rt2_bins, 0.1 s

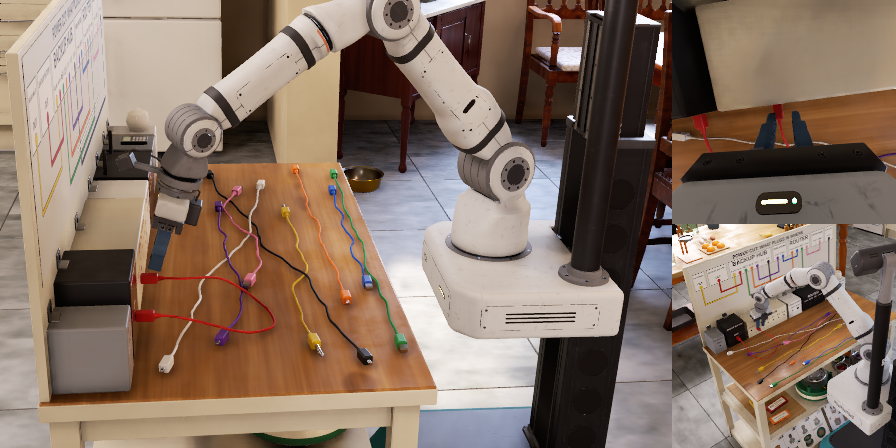R 672 223 835, 28 -1 -96, -2 -100 0, 22. Base. Camera 555 1654 1471, -11 -92 -37, -99 11 3

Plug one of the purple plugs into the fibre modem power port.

0 125 115 131 129 129 115 204 128 128 128
